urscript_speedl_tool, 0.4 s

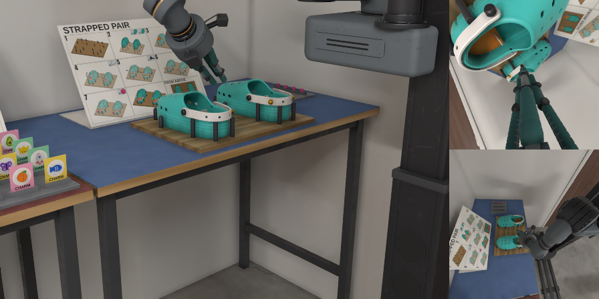R -19 296 1460, 37 67 64, -86 -1 51, 17. Base. Camera 449, 0 32 95, 100 0 0

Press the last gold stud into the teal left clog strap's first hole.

speedl(in_tool([0.190, -0.055, -0.161, -0.09, -0.17, -1.00]), a=5)
rq_move(235)
set_base([0.000, 0.000, 0.000])
